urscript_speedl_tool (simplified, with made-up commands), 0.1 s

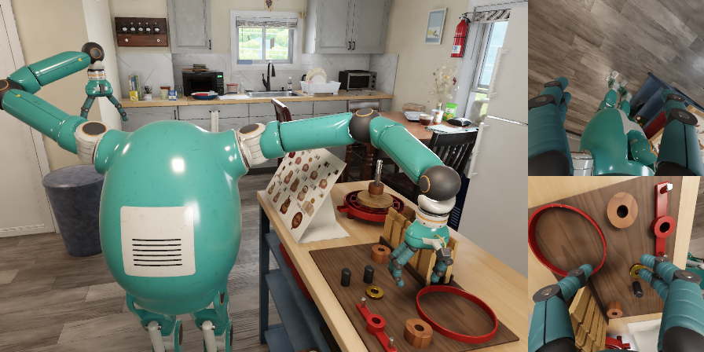R 348 488 636, 0 100 5, -100 0 -6, 67, tips 0 -43 146, 12 41 147, -12 41 147. L -591 267 1256, 1 100 0, 76 0 65, 126, tips 0 75 145, 12 -74 147, -12 -74 147. Base. Camera 605, 0 36 93, 100 -1 0

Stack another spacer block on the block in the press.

right: speedl(in_tool([0.175, 0.036, 0.062, 0.04, 0.07, 0.26]), a=5)
right: rq_move(120)
right: set_thumb([0.000, 0.000, 0.000])
right: set_index([0.000, 0.000, 0.000])
right: set_middle([0.000, 0.000, 0.000])
left: speedl(in_tool([0.000, 0.000, 0.000, 0.00, 0.00, 0.00]), a=5)
left: rq_move(0)
left: set_thumb([0.000, 0.000, 0.000])
left: set_index([0.000, 0.000, 0.000])
left: set_middle([0.000, 0.000, 0.000])
set_base([0.000, 0.000, 0.00])
